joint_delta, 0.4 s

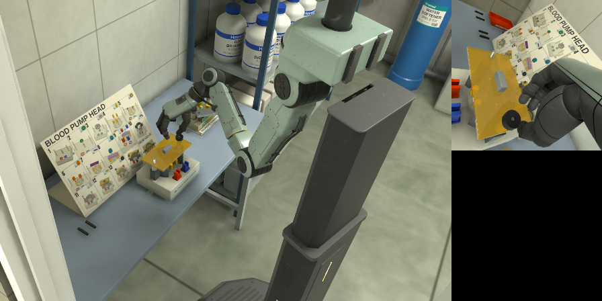R joints 14 12 105 43 -103 -64, 551 33 163, 4 8 -100, 40 91 9, 28, tips 14 36 147, 31 83 150, 8 82 150, -13 48 80. Torso joints 784. Base. Camera -442 811 1257, 50 -54 -68, -67 -74 10

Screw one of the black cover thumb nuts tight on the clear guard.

R495462551499492512507t506492502i500500500m500500500r500500500
